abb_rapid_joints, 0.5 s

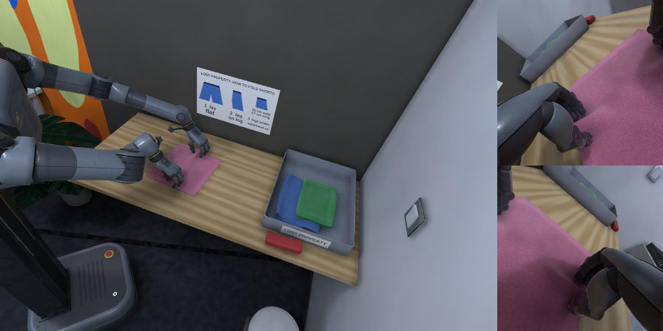R joints 67 10 -104 76 45 -87 143, 520 39 19, 0 0 -100, 69 -72 0, 36, tips 17 19 123, 26 72 125, 6 72 124, -14 68 121. L joints 51 33 -61 50 93 -39 -43, 688 183 19, 1 1 -100, -63 78 0, 32, tips 16 -21 124, 26 -71 125, 6 -69 125, -14 -68 121. Torso joints 755. Base. Camera 344 -808 954, 41 60 -69, 88 -45 14
T_ROB_R: MoveAbsJ [67.4,9.9,-103.9,76.5,45.3,-86.6,143.4], vmax, fine, tool0;
T_ROB_R: g_MoveTo 36.4;
T_ROB_R: Set_thumb [16.7,19.5,123.2];
T_ROB_R: Set_index [25.8,72.3,124.7];
T_ROB_R: Set_middle [5.6,72.5,123.9];
T_ROB_R: Set_ring [-14.4,67.7,121.5];
T_ROB_L: MoveAbsJ [51.4,33.2,-60.6,49.9,92.6,-38.9,-42.7], vmax, fine, tool0;
T_ROB_L: g_MoveTo 32.0;
T_ROB_L: Set_thumb [16.3,-21.4,124.1];
T_ROB_L: Set_index [25.7,-70.6,125.2];
T_ROB_L: Set_middle [5.6,-69.1,124.8];
T_ROB_L: Set_ring [-14.4,-67.8,120.7];
Set_torso [754.9];
Set_base [0.0,0.0,0.0];

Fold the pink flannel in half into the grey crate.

T_ROB_R: MoveAbsJ [67.1,9.7,-104.0,75.8,45.5,-86.2,143.1], vmax, fine, tool0;
T_ROB_R: g_MoveTo 22.1;
T_ROB_R: Set_thumb [16.7,25.9,123.4];
T_ROB_R: Set_index [24.5,63.6,124.8];
T_ROB_R: Set_middle [5.6,63.9,124.5];
T_ROB_R: Set_ring [-13.5,57.4,121.0];
T_ROB_L: MoveAbsJ [51.4,32.7,-60.5,48.8,92.9,-39.3,-43.5], vmax, fine, tool0;
T_ROB_L: g_MoveTo 9.9;
T_ROB_L: Set_thumb [16.7,-32.5,123.3];
T_ROB_L: Set_index [24.1,-57.2,124.4];
T_ROB_L: Set_middle [5.6,-58.0,124.8];
T_ROB_L: Set_ring [-14.0,-58.4,121.0];
